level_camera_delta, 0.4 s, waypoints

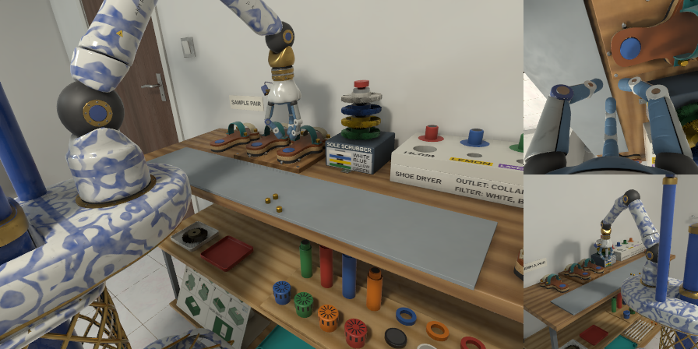R 47 251 857, 1 100 1, 100 -1 8, 28, tips 0 -22 147, 19 10 146, -19 11 146. Base. Camera 370, -4 40 92, 99 10 0

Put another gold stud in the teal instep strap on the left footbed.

R457520354499527500500t500500500i500500500m500500500 B500500500
